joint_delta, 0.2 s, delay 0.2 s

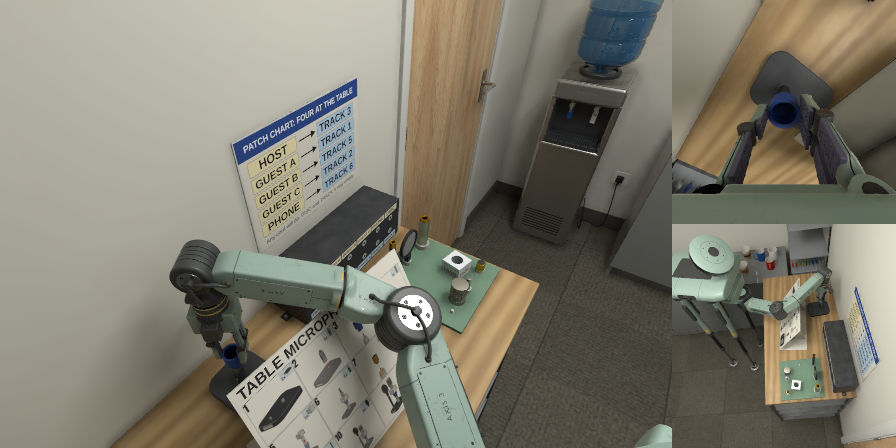R joints 33 112 -80 77 -71 104 86, 777 89 133, 0 0 -100, -60 -80 0, 39. Torso joints 602. Base. Camera 266 166 828, 62 -45 -64, -62 -78 -6

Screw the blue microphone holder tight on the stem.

R506544447500551460993494 B500500500
